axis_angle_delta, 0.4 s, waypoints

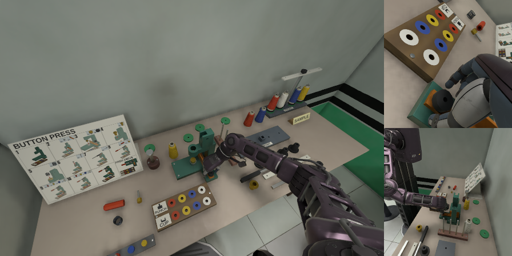R 427 -140 43, 2 0 -100, -26 97 0, 27, tips 13 12 105, 13 67 105, 5 36 62, -9 34 55, -18 33 50. Base. Camera 129 -13 700, 66 -9 -75, -14 -99 0

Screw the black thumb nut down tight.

position: 0.0 0.0 0.0; gripper: 1.8; thumb: 0.0 0.6 0.0; index: 0.0 -0.7 0.0; middle: 0.0 0.0 -0.1; ring: 0.0 0.0 -0.1; little: 0.0 0.0 0.0
base: 0.0 0.0 0.0
